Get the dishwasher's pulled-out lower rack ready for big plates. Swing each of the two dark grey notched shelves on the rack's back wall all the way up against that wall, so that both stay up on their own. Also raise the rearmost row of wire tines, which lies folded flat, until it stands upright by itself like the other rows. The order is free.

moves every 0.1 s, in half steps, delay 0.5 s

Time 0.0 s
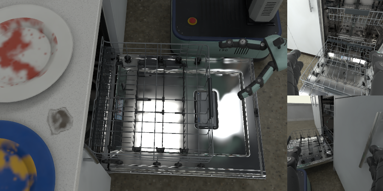C566 R496736548459527413410504543152t500408677i515590678m485590678e565673674 L564723370410539481475490596152t500592677i515409678m485409678e608610377

hold
R504500501 L487506500
R510500499 L469518502499504498500
R518500498 L444534503498506494500
R525500498 L423546504498508492500
R530500501 L409554504498508492500
R534500500 L406556503498508492500
R529500499 L407556505499508490500
R521500500 L407554505499508490500
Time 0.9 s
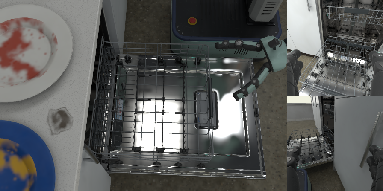C566 R499736548459527413410503544152t500408677i515590678m485590678e567674674 L556728370410541483478492597152t500592677i515409678m485409678e604612376

R513500500 L407554505497508490500
L409556504497508490500
L407556505498508492500
L407554505498508492500
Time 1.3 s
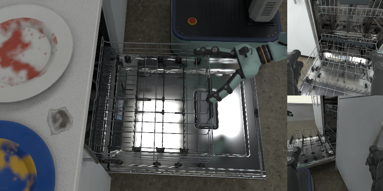C566 R504736548459527413410503544152t500408677i515590678m485590678e573674674 L538739371411544488483494598152t500592677i515409678m485409678e590620372

L406554503497508490500
L408554502497508490500
L407556505499508490500
L409554504499508490500
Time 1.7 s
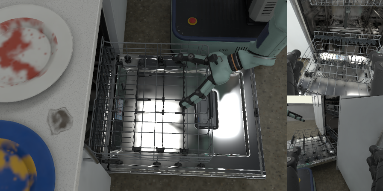C566 R506736547459527413410503544152t500408677i515590678m485590678e575674675 L519751373413549493490496599152t500592677i515409678m485409678e575629370

L420546505498508492500
L438536503498506492500
L463522502
hold
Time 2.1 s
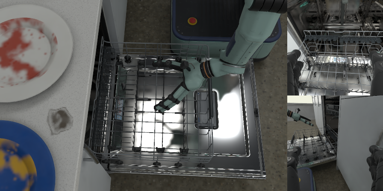C566 R506736547459527413410503544152t500408677i515590678m485590678e574674675 L497764375416554498497498600152t500592677i515409678m485409678e559637372

hold
hold
L500500500
L496504499
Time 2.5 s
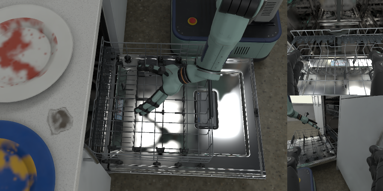C566 R506736547459527413410504544152t500408677i515590678m485590678e574674675 L485771375418557501501499600152t500592677i515409678m485409678e547643375

L483520499
L466538500
L448560502e476562518
L434572503
L429576502
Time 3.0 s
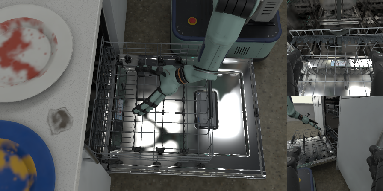C566 R506736547459527413410504543152t500408677i515590678m485590678e574674675 L485771375418557501501500600152t500592677i515409678m485409678e547643375

L427572503497500499500
L434558503
L440542503
L452522501
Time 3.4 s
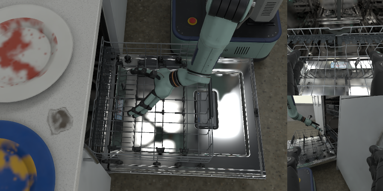C566 R506736548459527413410504544152t500408677i515590678m485590678e574674675 L475783376418557501501499600152t500592677i515409678m485409678e542655379

L460504500
L473484500
L482470502
L487462500
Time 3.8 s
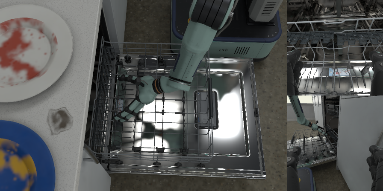C566 R506736547459527413410504544152t500408677i515590678m485590678e574674675 L463795376418557501502500600152t500592677i515409678m485409678e534669387

L489462499
L487464500
L484468501
L482476502
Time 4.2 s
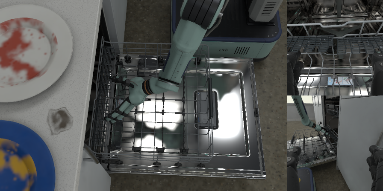C566 R506736547459527413410504543152t500408677i515590678m485590678e574674675 L455794377418557501501500600152t500592677i515409678m485409678e531668388

L482482502
L485490501
L487494500
hold
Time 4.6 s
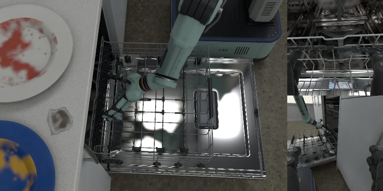C566 R506736547459527413410504543152t500408677i515590678m485590678e574674675 L453787377418558500501501600152t500592677i515409678m485409678e529660386

hold
L502498499
L516496499497498499500
L535496499494498496500
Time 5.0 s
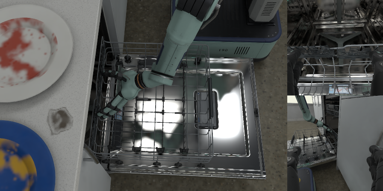C566 R506736548459527413410504544152t500408677i515590678m485590678e574674675 L449784377418558501501500600152t500592677i515409678m485409678e527658387

L558502502488498489500
L573510504484496482500
L579522504481496479500
L577534504479496480500e494498502
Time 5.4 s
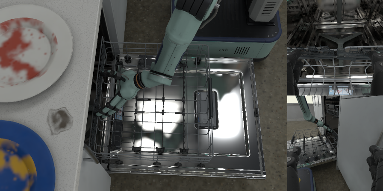C566 R506736547459527413410504543152t500408677i515590678m485590678e574674675 L450783377418558500500501600152t500592677i515409678m485409678e527657386

L564546504482496483500
L548554505485496486500
L522558503491498490500
L505556503
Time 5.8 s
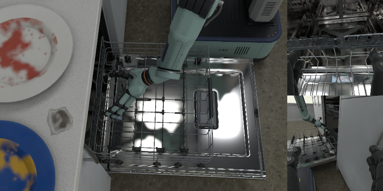C566 R506736548459527413410504543152t500408677i515590678m485590678e574674675 L464785377425566491499512599152t500592677i515409678m485409678e528652385

L490540501
L480520502
L472502503
L469490502e484492507
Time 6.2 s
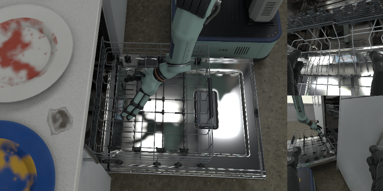C566 R506736547459527413410504543152t500408677i515590678m485590678e574674675 L474795378432571482498523597152t500592677i515409678m485409678e526658387

L464486499e485486505
L462488500497498499500e482490508
L461492502
L459494503
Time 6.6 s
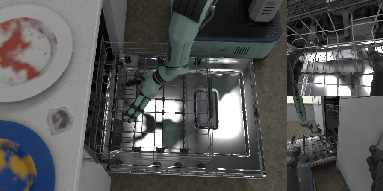C566 R506736547459527413410504543152t500408677i515590678m485590678e574674675 L471802378432571482499523597152t500592676i515409678m485409678e524663390

L461500502500500500500
L463504502
L465508501
L466512500
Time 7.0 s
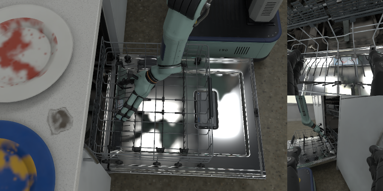C566 R506736547459527413410504543152t500408677i515590678m485590678e574674675 L465799378433572481498524597152t500592676i515409678m485409678e521661392

L471514501t500499500
L475514502
L484514501
L487510498
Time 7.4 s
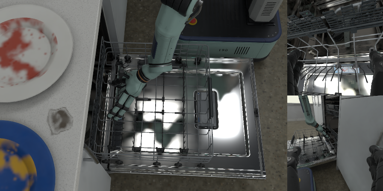C566 R506736548459527413410504544152t500408677i515590678m485590678e574674675 L455800379433572481499524597152t500592676i515409678m485409678e517662395

L494508500
hold
Lt500501500
hold
